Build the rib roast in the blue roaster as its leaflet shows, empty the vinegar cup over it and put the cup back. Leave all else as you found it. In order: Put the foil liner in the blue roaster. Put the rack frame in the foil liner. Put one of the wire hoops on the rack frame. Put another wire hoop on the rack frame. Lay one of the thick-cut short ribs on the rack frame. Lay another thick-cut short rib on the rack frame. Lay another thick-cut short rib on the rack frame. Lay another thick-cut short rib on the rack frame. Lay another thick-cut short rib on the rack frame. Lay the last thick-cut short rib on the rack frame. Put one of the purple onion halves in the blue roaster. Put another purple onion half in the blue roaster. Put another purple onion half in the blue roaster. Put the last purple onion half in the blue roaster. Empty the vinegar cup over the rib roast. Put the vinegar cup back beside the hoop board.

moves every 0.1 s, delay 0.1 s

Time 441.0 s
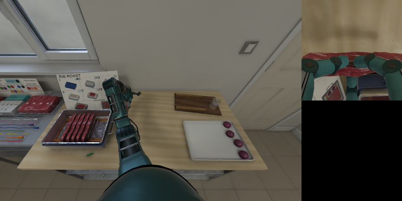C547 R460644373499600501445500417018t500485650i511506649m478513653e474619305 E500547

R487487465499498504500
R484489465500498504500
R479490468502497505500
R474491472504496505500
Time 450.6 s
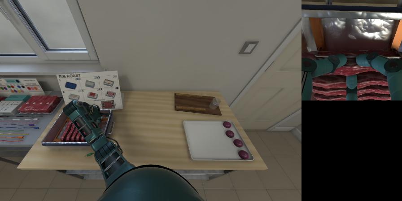C547 R410657345483598500453492412023t500483651i514508651m478513652e456623287 E500547

hold
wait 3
R499499500
hold
hold
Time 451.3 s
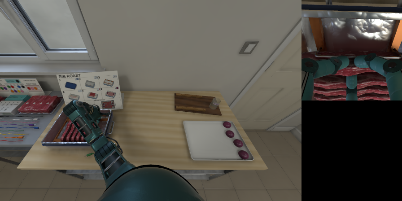C547 R410657345483598500453492412019t500486649i512507649m478513652e456623287 E500547

hold
R500499498
R500498495
R500499494
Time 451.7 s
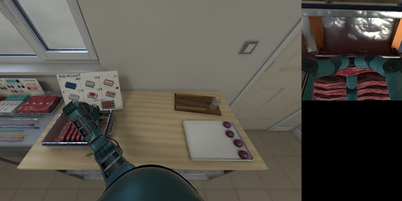C547 R410657345483598500453492412019t500486649i512507649m478513652e456623287 E500547

R500500494
hold
R500500498
hold
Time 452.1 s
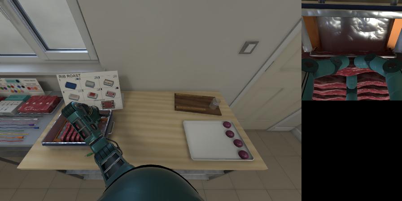C547 R410657343483598500453492412019t500486649i512507649m478513652e456624286 E500547

hold
Rt500506497
Rt500502499i494497497m514492494
Rt500493502i504502501m506497498
Rt500488503i511506503m499500500
Rt500487503i512507503
Rt500490502i511507503
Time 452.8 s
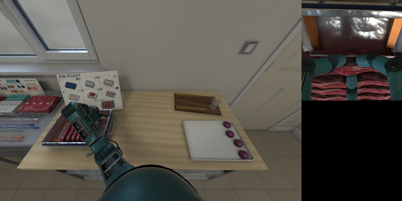C547 R410657343482598500453492412029t500478651i517510651m477513652e456624286 E500547

Rt500496501i505503501
Rt500500501i501501500
R500499500t500501500m499501500
R501498500
R501495500t500501499
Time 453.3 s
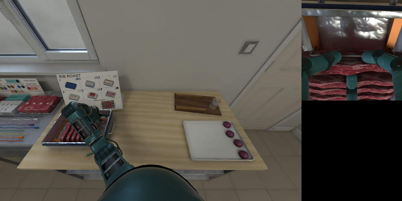C547 R410656343483598500453492412038t500472653i524514652m477513652e456624286 E500547

R502491500
R502487500m500500501
R503484500m501500500
R503484500
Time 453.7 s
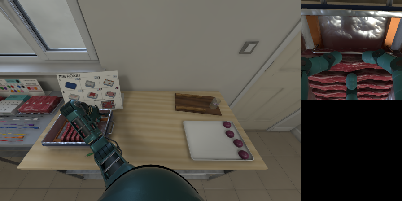C547 R411653343483598500453492412038t500473652i524514652m476514652e456624286 E500547

R502490500
hold
hold
hold
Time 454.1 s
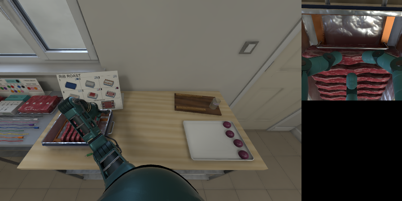C547 R412649343483598500453492412037t500473652i524514652m477514652e455622287 E500547

hold
R508487502500501499500t500496500i503502500m497502500
R518476505501503499500t500490500i508504500m492505500
R533480510502506499500t500486500i512507500m488507500
R546492513502507499500t500488500m489506500
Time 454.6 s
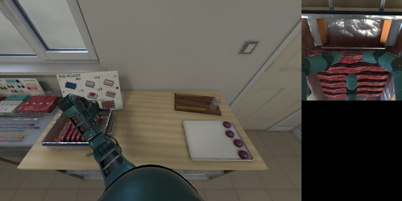C547 R415643344483599501451493413044t500470652i526515652m474515652e455622289 E500547

R553498515502508499500
R553499514502509498500i503502500
R553499513502509497500
R553499513501509497500
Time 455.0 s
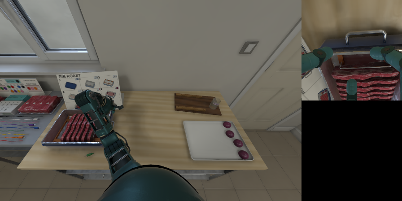C547 R436641350485599506441496419067t500458652i536521652m464521652e465626291 E500547

R553499512501509498500
R553499512501509498500
R553499512501509497500
R553499511500509497500
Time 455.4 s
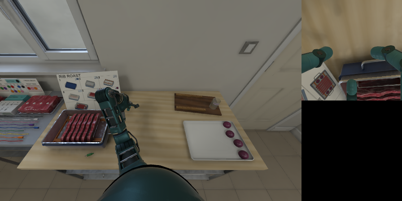C547 R459641355489599510431500428068t500458652i536521652m463521652e475629294 E500547

R553499510499509498500
R554499509498510498500
R554499509498510498500
R554499509497510499500
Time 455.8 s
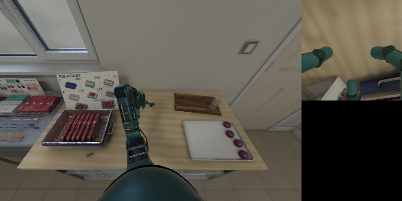C547 R480640359493599510423501436068t500458652i536521652m463521652e485629298 E500547

R554499508496511499500
R554499507496511499500
R554498507496511499500
R554498506497511499500
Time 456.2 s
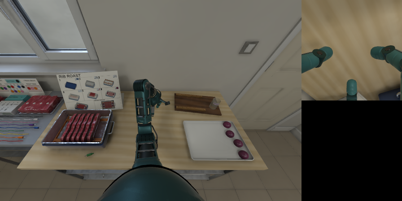C547 R506640363496600505413499451068t500458652i536521652m463521652e496627303 E500547

R554498505497510499500
R554499504498510499500
R555499504498510499500
R554499503499509499500
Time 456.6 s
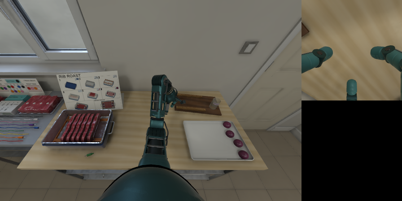C547 R529639365497600501406497465068t500458652i536521652m463521652e508622307 E500547

R554498503499509498500
R554498502499509498500
R554498501499510499500
R552499501499509499500
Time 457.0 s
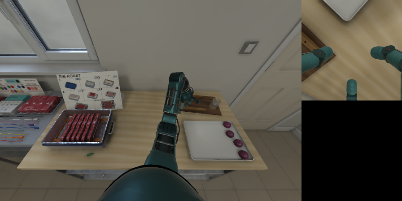C547 R553639366498600499402498479068t500458652i536521652m463521652e521616310 E500547

R544499501499507499500
R533499500499506499500
R517499500
R505500500
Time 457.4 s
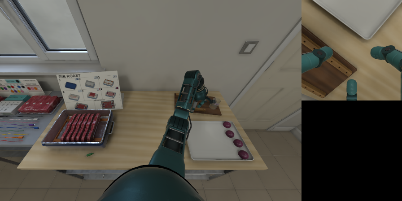C547 R572638367498600497401498490068t500458652i536521652m463521652e531607312 E500547

hold
hold
B499500497
B494500488
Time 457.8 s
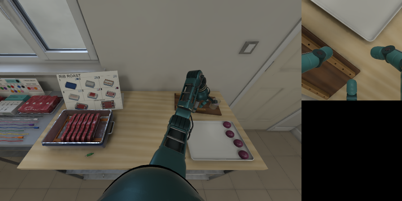C547 R573638367499600497400498491068t500458652i536521652m463521652e532607312 E500547

B487500475
B481501462
R502498496 B475501451
B470502442
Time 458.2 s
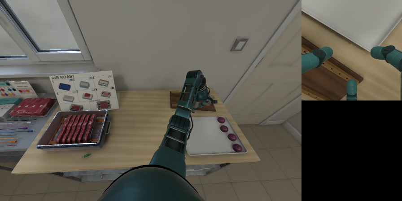C547 R573639366499600497400499491068t500458652i536521652m463521652e532607311 E500547

B466502434
R500499499 B464502428
B462503425
R500499499 B461503422
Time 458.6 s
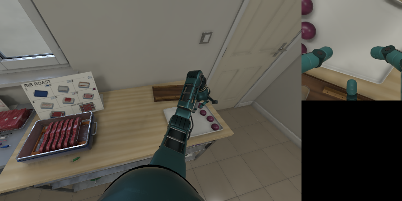C547 R573639366499600497400498491068t500458652i536521652m463521652e531607311 E500547

B461503425
B463503429
B465502434
B469502442
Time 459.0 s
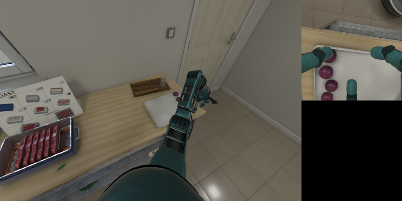C547 R574638366498600497400498491068t500458652i536521652m463521652e531607312 E500547

B475501451
B481501461
R498501502 B487501473
B493501486
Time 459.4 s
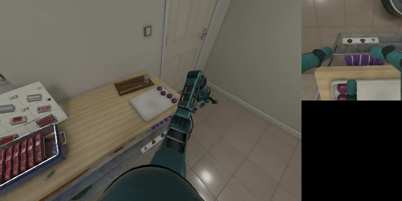C547 R574638367498600497400498491068t500458652i536521652m463521652e532607312 E500547

R498501503
hold
R499500501
hold
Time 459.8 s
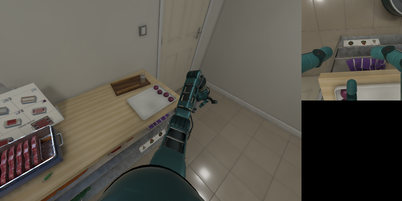C547 R573638367499600497400498491068t500458652i536521652m463521652e532607312 E500547

hold
hold
hold
hold
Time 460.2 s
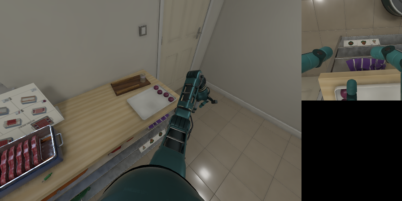C547 R573638367499600497400498491068t500458652i536521652m463521652e531607312 E500547

B504500500
B516500500
B531500499
B544500496
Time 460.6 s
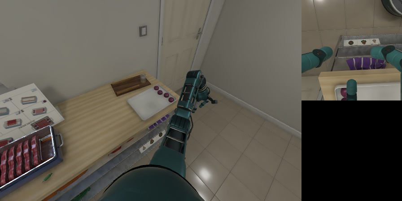C547 R573638367499600497400498491068t500458652i536521652m463521652e531607313 E500547

B553499495
B557499496
B557499498
B553499499
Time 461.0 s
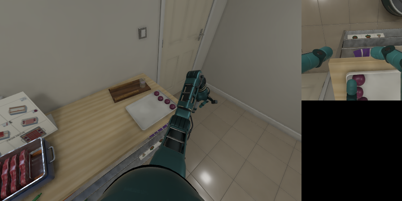C547 R573639366499600497400498491068t500458652i536521652m463521652e531607311 E500547

B544499499
B530499500
B515500501
B505500508
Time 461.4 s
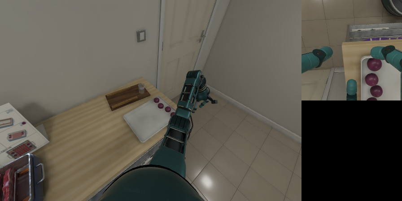C547 R573639366499600496400498491068t500458652i536521652m463521652e532607310 E500547

B503500522
R499498499 B505500540
R497501503 B508500555
B510500563
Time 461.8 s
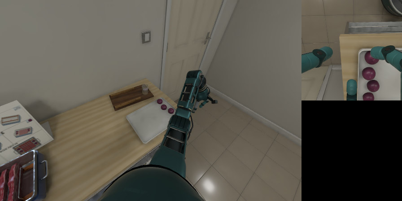C547 R573638367498600497400498491068t500458652i536521652m463521652e531607313 E500547

R498501502 B511500566
B511500563
B509500555
B507500541
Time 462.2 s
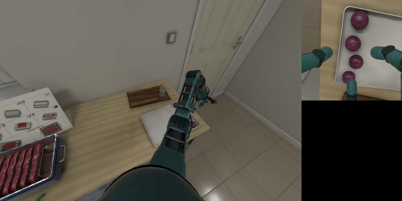C547 R573638367499600497400498491068t500458652i536521652m463521652e531607312 E500547

R501500499 B504500524
R502500499
R503500498
R502499498
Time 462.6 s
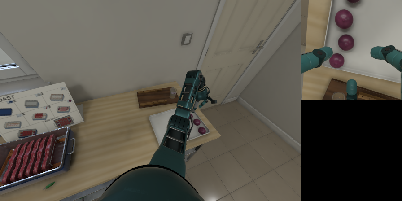C547 R573638366499600497400499491068t500458652i536521652m463521652e531607311 E500547

hold
hold
hold
R500502500
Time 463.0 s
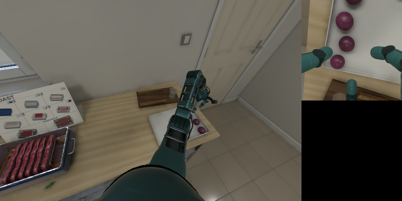C547 R573638366499600497400498491068t500458652i536521652m463521652e531607312 E500547

R500508499e500508500
R500516500e500516500
R500523500e500522500
R500525501e500523499
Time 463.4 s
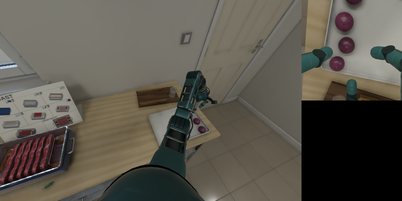C547 R573639367499600497400498491068t500458652i536521652m463521652e531607312 E500547

R500525500e500523499
R500519500e500520500
R500511499e501516501
hold
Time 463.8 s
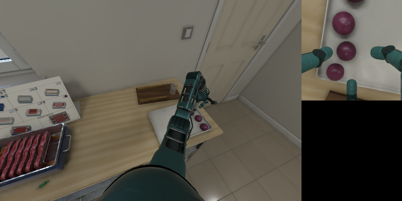C547 R573640366499600497400498491068t500458652i536521652m463521652e531608311 E500547

hold
hold
hold
hold
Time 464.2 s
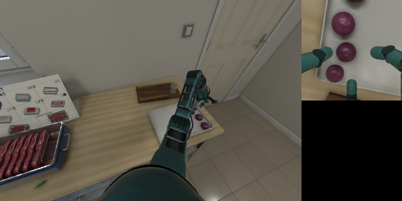C547 R573638366499600497400498491068t500458652i536521652m463521652e532607312 E500547

R498514500
R496528499500501500500
R496530498
R498524499
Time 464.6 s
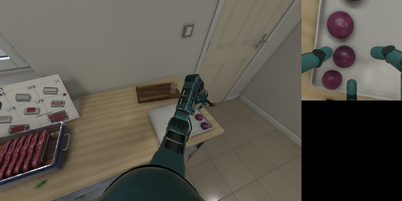C547 R572646366499600497400498492068t500458652i536521652m463521652e531610310 E500547

R498521499
R499519500
R500512500
hold
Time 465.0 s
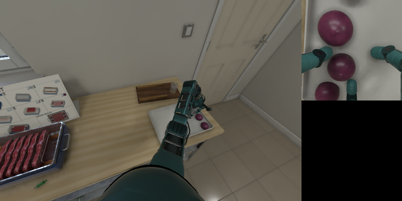C547 R572653366499600497400498492068t500458652i536521652m463521652e529613308 E500547

hold
R500500500t500502500i498499500m502499500
R500501500t500508500i493496500m507496500
R500502500t500511500i490494500m510494500
Rt500502500i499499500m501499500
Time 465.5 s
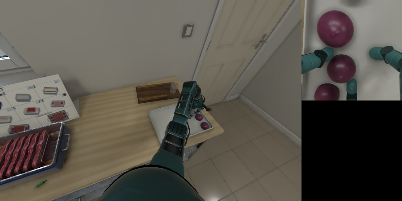C547 R572655366499600497400498492060t500462652i533519652m466519652e529614308 E500547

R500503499t500503500i495497499m505497499
Rt500506498i493496497m510494497
Rt500508498i490494497m512493497
R500502500
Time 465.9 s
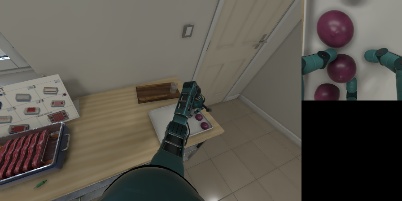C547 R572655366499600498400499492050t500465652i526515651m469518652e529614308 E500547

R500501499t500510498i494497499m512493497
R500498499
R500488500
R500477500
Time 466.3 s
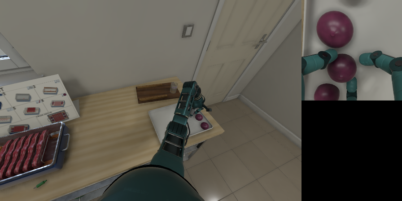C547 R572654366499600497400498492044t500466652i519511649m470518652e529614308 E500547

R499472500
R499475500
R500485500
hold
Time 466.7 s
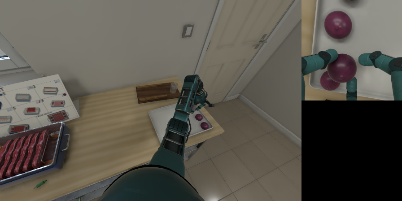C547 R572643366499600497400499492044t500466652i518511649m469518652e530611310 E500547

hold
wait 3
Ri506503502
hold
Ri506503502
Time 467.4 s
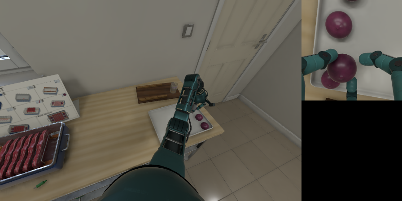C547 R572643366499600497400498492045t500466652i521512650m469518652e530610310 E500547

Ri506503502
Ri506503502
Ri506503501
Ri506503501
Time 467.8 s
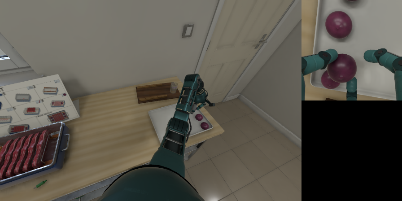C547 R572643366499600497400498492051t500466652i527516652m469518652e530610310 E500547

Ri506503501
Ri506503501
Ri506504501
Ri506504501
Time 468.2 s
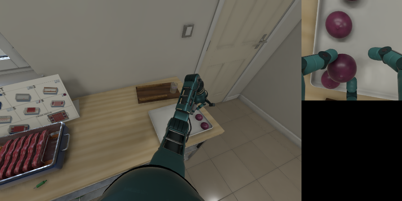C547 R572643366499600497400498492056t500466652i534520653m469518652e530610310 E500547

hold
R499497500i520511500
R497483500500499500500i520511499
R491469500500498500500i520511498
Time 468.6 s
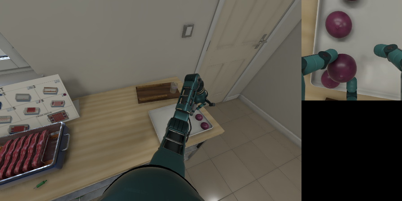C547 R571642366499600497400498492065t500466652i546527655m469518652e530610310 E500547

R475470499500493500500i520511496
R458479497500487500500i520511494
R448490495501484500500i519511493
R445497495501483500500
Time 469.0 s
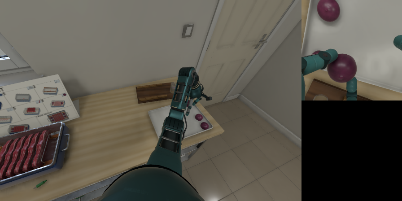C547 R561632365499600497402499481082t500466652i568539651m469518652e525610312 E500547

R444501495501483500500
R445501495501483500500
R445500494502483499500
R445500493503483499500
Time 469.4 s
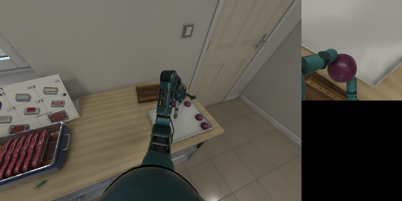C547 R535631363501600500411501455091t500466653i579546646m469518652e513619309 E500547

R444500492503482499500
R445500491503482499500
R446500491503483499500
R446501490503483499500
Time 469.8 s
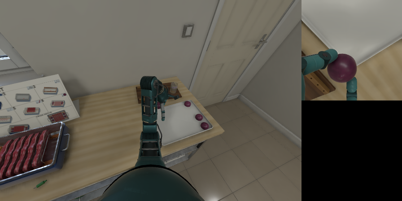C547 R511631359503600506426506433091t500466653i580546646m470518652e500626304 E500547

R445500490503484499500
R445500489502484500500
R446500489501484500500
R447500488500484501500
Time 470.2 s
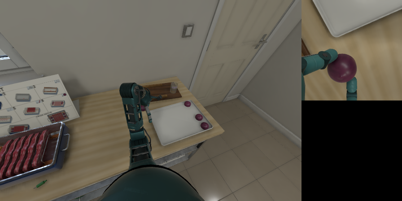C547 R488631355503599510444510417091t500466653i580546646m470518652e488629298 E500547

R447500487500484501500
R447500487500484501500
R446500487499485500500
R447500486498485500500
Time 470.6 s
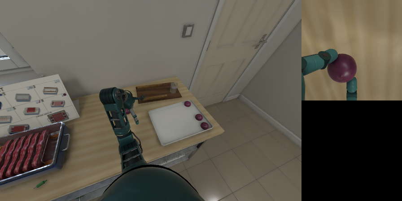C547 R465631349500599511466510407091t500466653i580546646m470518652e477630294 E500547

R447500485498485501500
R447499484498485501500
R448500484498485501500
R448500483499485501500
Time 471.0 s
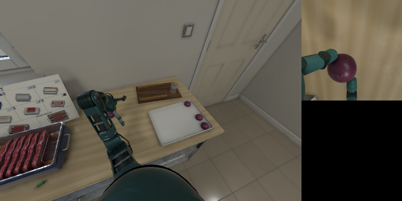C547 R442631343498600507487507401091t500466653i580546646m470518652e466628290 E500547

R448500483500485501500
R448499482500484501500
R448499481501484501500
R449500480501484501500
